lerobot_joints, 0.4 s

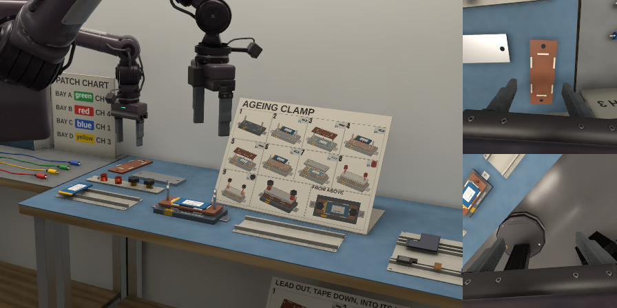R joints -26 136 41 120 -72 36 153, 412 -235 296, 0 0 -100, 0 -100 0, 110. L joints 99 73 -111 89 -76 3 137, 456 454 92, 0 -1 -100, -51 86 -1, 70. Torso joints 732. Base. Camera -67 -1270 549, 44 86 -27, 89 -45 4
{"right_j1.pos": -26.5, "right_j2.pos": 135.6, "right_j3.pos": 41.3, "right_j4.pos": 120.0, "right_j5.pos": -71.6, "right_j6.pos": 36.3, "right_j7.pos": 152.7, "right_grip.pos": 100, "left_j1.pos": 98.5, "left_j2.pos": 72.7, "left_j3.pos": -111.4, "left_j4.pos": 89.0, "left_j5.pos": -76.3, "left_j6.pos": 2.9, "left_j7.pos": 136.8, "left_grip.pos": 64, "t1.pos": 732.0, "forward.pos": 0.0, "left.pos": 0.0, "turn_left.pos": 0.0}

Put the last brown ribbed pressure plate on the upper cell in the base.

{"right_j1.pos": -26.5, "right_j2.pos": 135.6, "right_j3.pos": 41.3, "right_j4.pos": 120.0, "right_j5.pos": -71.6, "right_j6.pos": 36.3, "right_j7.pos": 152.7, "right_grip.pos": 100, "left_j1.pos": 98.2, "left_j2.pos": 72.8, "left_j3.pos": -111.0, "left_j4.pos": 88.3, "left_j5.pos": -76.7, "left_j6.pos": 2.6, "left_j7.pos": 139.5, "left_grip.pos": 64, "t1.pos": 732.0, "forward.pos": -0.3, "left.pos": 0.0, "turn_left.pos": 0.0}
